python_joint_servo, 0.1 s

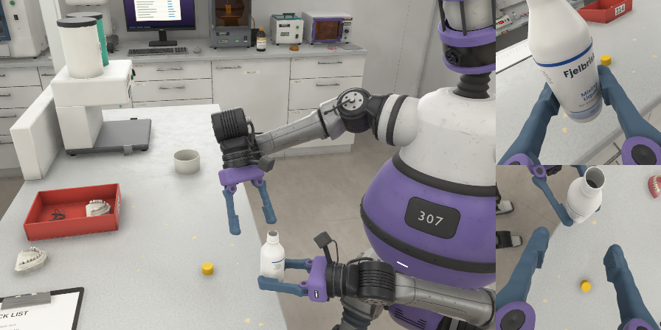R joints 47 51 -20 108 -94 99 -25, 494 -289 181, 24 46 -86, 90 -43 2, 70. L joints 42 -3 -54 78 -113 30 -33, 524 -224 96, 29 -94 -18, -96 -30 0, 41. Torso joints 264. Camera 1070 109 687, -72 -51 -47, -58 81 0
right.servo_j([0.823, 0.892, -0.355, 1.878, -1.648, 1.732, -0.438])
right.gripper.move(0.070)
left.servo_j([0.735, -0.053, -0.943, 1.361, -1.977, 0.526, -0.583])
left.gripper.move(0.041)
torso.move(0.264)

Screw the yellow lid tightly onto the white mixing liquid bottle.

right.servo_j([0.932, 0.930, -0.501, 1.740, -1.563, 1.782, -0.718])
left.servo_j([0.735, -0.053, -0.943, 1.360, -1.975, 0.526, -0.585])
left.gripper.move(0.031)
